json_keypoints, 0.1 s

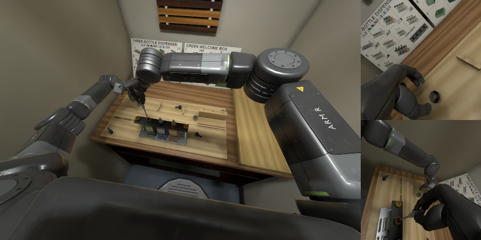R 407 238 301, 0 0 -100, 54 84 0, 2, tips 15 37 124, 24 56 125, 6 54 125, -10 42 56, -22 41 51. L 616 403 97, 0 0 -100, -97 25 0, 48, tips 15 -16 124, 24 -78 125, 6 -78 125, -10 -40 66, -21 -39 59. Base. Camera 66 14 688, 56 8 -82, 15 -99 0
{"right": {"points": [407.0, 237.5, 421.4, 400.9, 228.4, 301.4, 413.0, 247.3, 301.4], "thumb": [15.1, 37.5, 124.1], "index": [23.6, 55.7, 125.4], "middle": [6.0, 54.1, 124.8], "ring": [-9.9, 42.2, 56.2], "little": [-21.8, 41.3, 51.4]}, "left": {"points": [615.9, 403.8, 217.4, 583.2, 411.7, 97.3, 648.8, 395.1, 97.4], "thumb": [14.9, -15.6, 124.3], "index": [23.7, -78.4, 125.4], "middle": [6.1, -78.1, 125.2], "ring": [-9.6, -40.1, 65.8], "little": [-21.0, -39.1, 59.4]}, "base": [0.0, 0.0, 0.000]}

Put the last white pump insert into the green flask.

{"right": {"points": [406.7, 236.9, 418.2, 402.0, 229.8, 298.0, 412.8, 246.6, 298.3], "thumb": [16.2, 50.5, 119.0], "index": [21.8, 47.8, 122.3], "middle": [5.6, 48.2, 122.5], "ring": [-9.9, 42.4, 55.8], "little": [-21.5, 41.3, 51.4]}, "left": {"points": [616.1, 404.1, 217.0, 583.2, 412.0, 97.0, 649.1, 395.4, 97.1], "thumb": [14.3, -15.3, 124.3], "index": [23.7, -79.1, 125.5], "middle": [6.1, -77.8, 125.2], "ring": [-9.6, -40.2, 65.8], "little": [-20.8, -39.0, 59.4]}, "base": [-0.2, -0.1, 0.000]}
